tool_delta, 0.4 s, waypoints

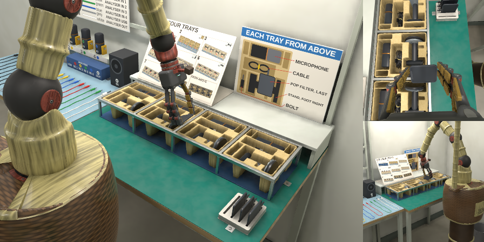R 36 661 1113, 30 93 -21, -58 1 -81, 81. Base. Camera 825, 2 52 85, 100 -4 0

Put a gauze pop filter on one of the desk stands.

R412450475500461499492 B500500500
